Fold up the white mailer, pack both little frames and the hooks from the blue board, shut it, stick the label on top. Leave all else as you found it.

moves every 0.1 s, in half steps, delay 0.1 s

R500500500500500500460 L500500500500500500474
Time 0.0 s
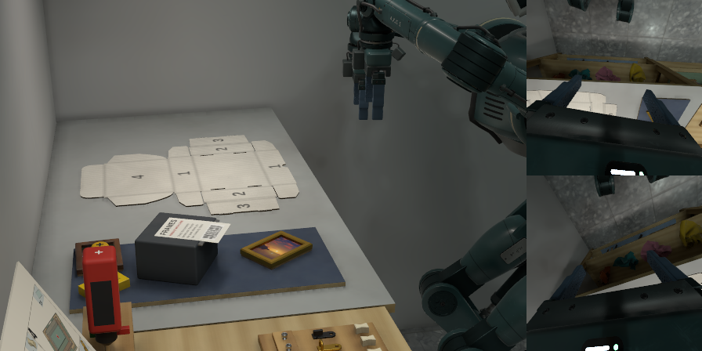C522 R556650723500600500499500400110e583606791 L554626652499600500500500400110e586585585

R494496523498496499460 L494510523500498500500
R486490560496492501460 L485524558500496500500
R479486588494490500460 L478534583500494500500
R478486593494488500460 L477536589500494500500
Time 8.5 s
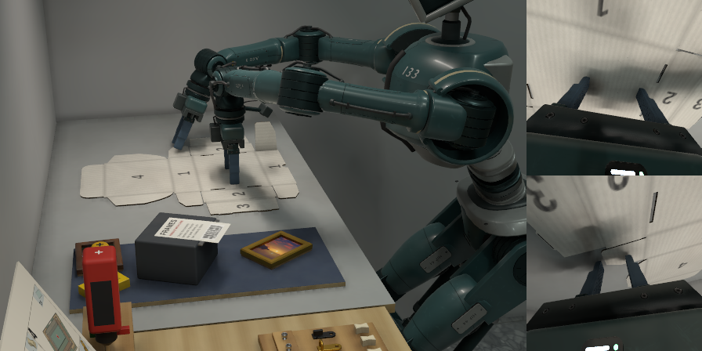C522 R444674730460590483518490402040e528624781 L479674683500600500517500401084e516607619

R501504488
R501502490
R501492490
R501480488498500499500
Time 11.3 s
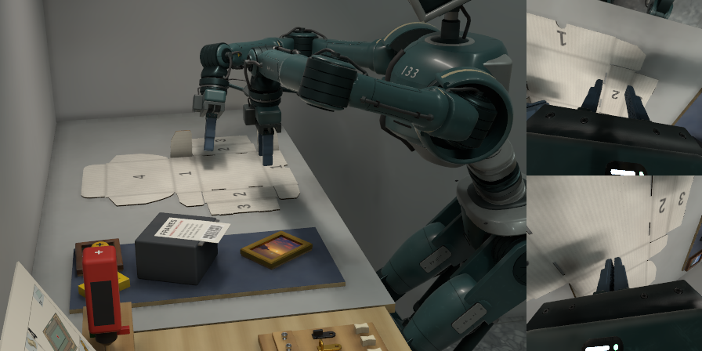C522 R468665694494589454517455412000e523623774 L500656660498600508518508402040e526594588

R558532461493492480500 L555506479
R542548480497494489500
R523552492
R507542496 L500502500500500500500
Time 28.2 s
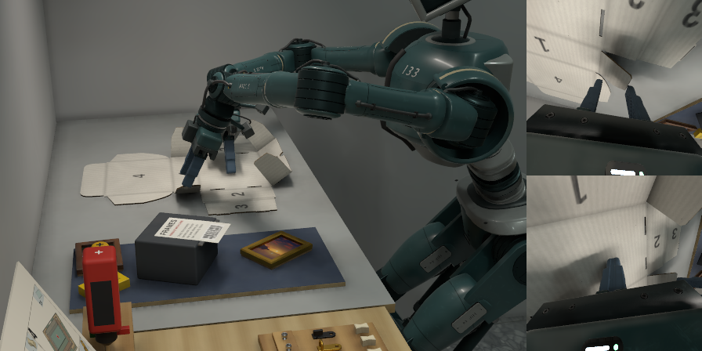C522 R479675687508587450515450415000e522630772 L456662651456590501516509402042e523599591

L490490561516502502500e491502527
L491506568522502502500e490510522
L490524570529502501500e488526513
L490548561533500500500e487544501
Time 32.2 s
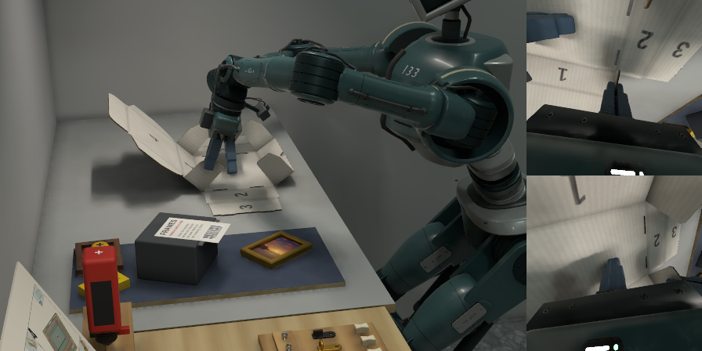C522 R480675686509586450516449415000e522630772 L468661661468595495517501401003e521595599

L534532505501502488500
L532536504502502486500
L528540505502502486500
L524542504501500488500
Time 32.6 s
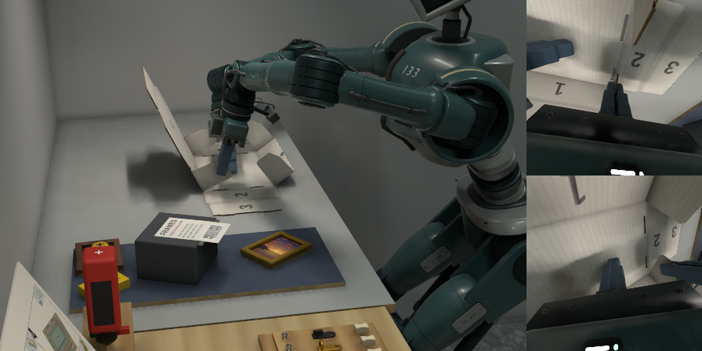C522 R480675686509586450516449415000e522630772 L475665662474596496516501401003e521596598

L518542503501500490500
L510534501
L504524499502500494500
L500518500
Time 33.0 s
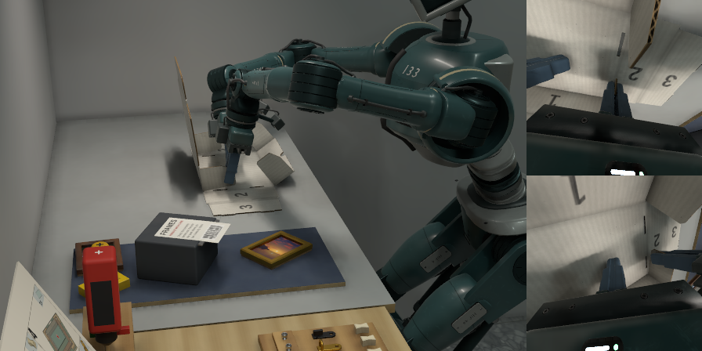C522 R480675686509586450516449415000e522630772 L478669663477597496516500401003e521599598

hold
hold
hold
L502514499501500498490
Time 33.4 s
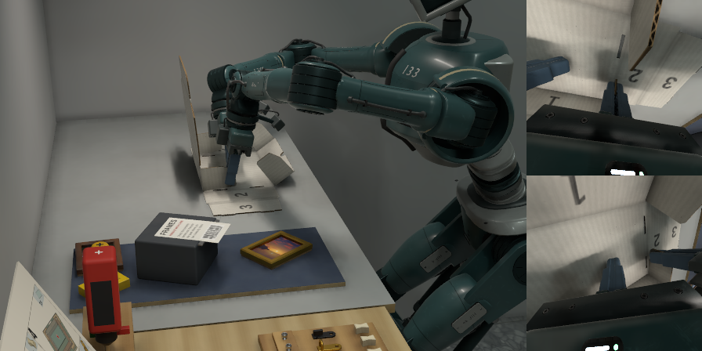C522 R480675686509586450516449415000e522630772 L478670663478598497516500401003e520599598

L506516500501498498500
L510518501
R497514505504502499536 L512518501
R499486510510502503500 L512516501502498494500
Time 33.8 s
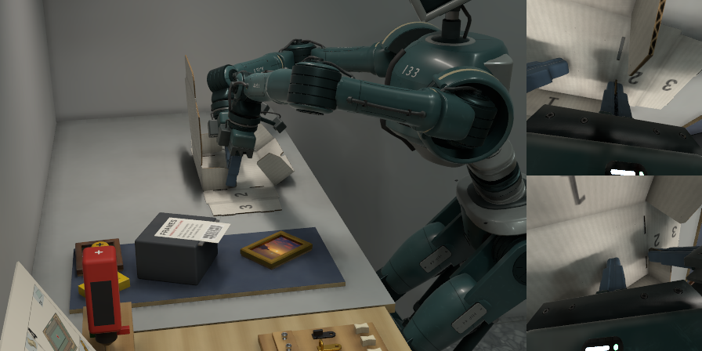C522 R480675686509586450516449415000e522630772 L479671663477597496517500401003e520599598

R501458521514502508500
R497450536521504514500
R493458550530504518500
R491468558534504521500
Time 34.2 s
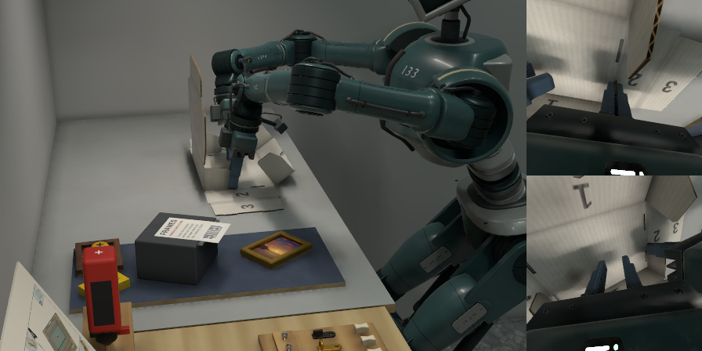C522 R480667692502592461517462409033e522625773 L480672663478597496517500402002e520600598

R491472558532504521500
R491472558532504521500
R491472558532504521500e512458511
R495478550525504523500 Le499500504
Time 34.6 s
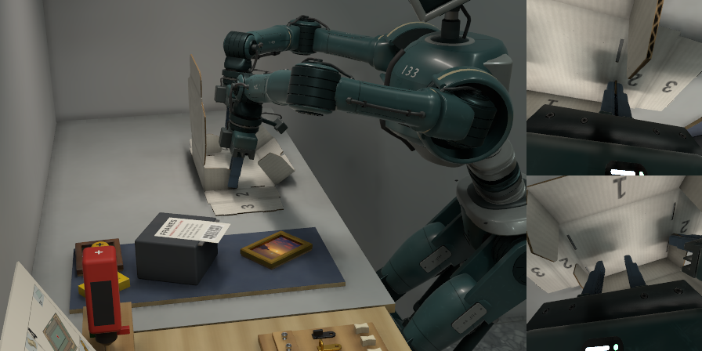C522 R478660704486598485519487403036e524616776 L480672663478597496517500402002e520600598

R497482543516502527500
R499488537504502532500
R500492531497500534500
R501494527493500535500
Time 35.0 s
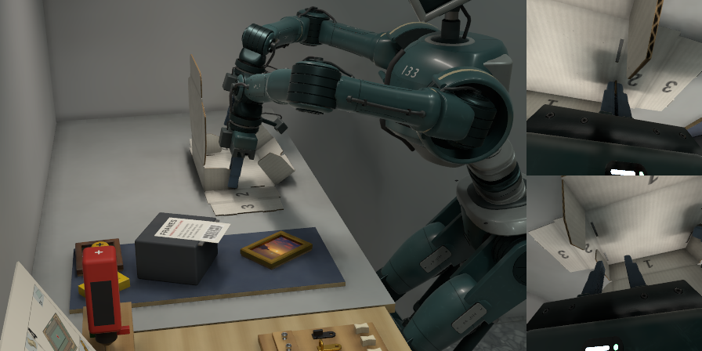C522 R478656713465593494518500402036e529611782 L480672663478597497517500402002e521599598

R499496527492500537500
R499498527492500537500
R500500523493500535500
R502510523493500533500
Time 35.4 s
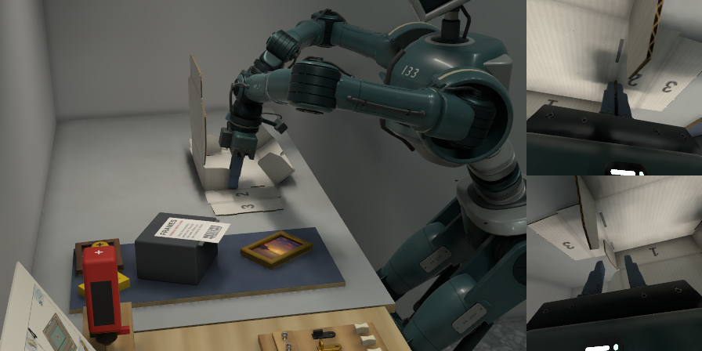C522 R478655719440580489518500402036e539615792 L480672663478597496517500402002e521599598

R501522521495500528500
R501542513498500516500
R499554504
R499542502
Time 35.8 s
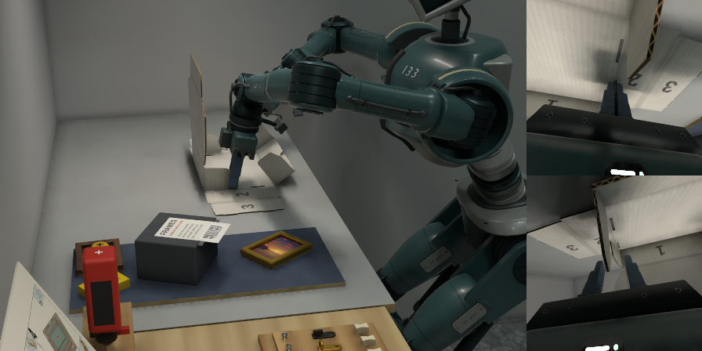C522 R479662723428568487518500402036e547620798 L480672663478597496517500402002e521599598

R499522502
hold
hold
hold
